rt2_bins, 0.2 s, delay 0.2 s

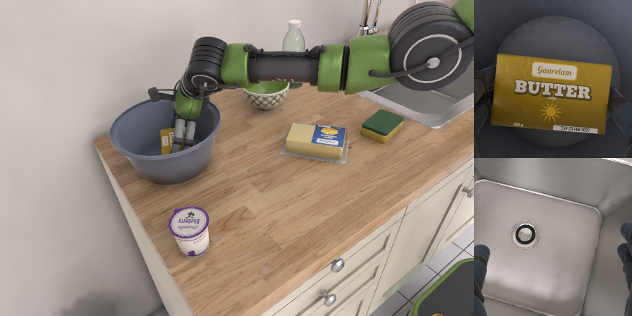R 588 -222 84, 54 16 -82, 34 -94 4, 126, tips 0 -75 146, 12 74 147, -12 74 147. L 672 703 51, 14 40 -91, 94 -35 -1, 94, tips 0 55 146, 12 -56 147, -12 -56 147. Camera 69 901 500, 66 -40 -64, -56 -83 -7

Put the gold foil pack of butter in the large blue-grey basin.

0 128 128 128 128 128 128 0 128 128 128 128 128 128 128 128 128 128 128 127 128 128 128 95 128 128 128 128 128 128 128 128 128
